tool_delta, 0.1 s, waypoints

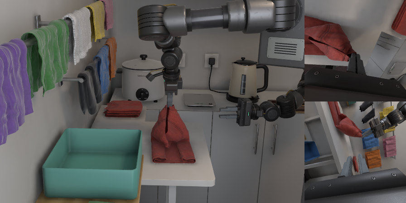R 305 566 1657, -99 0 -15, 0 -100 0, 20. L 77 507 1592, -1 97 26, -3 -26 97, 2. Base. Camera 645, 0 30 95, 100 -1 0

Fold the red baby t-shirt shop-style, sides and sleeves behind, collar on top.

R500500500 L500527543504500500498 B500500500
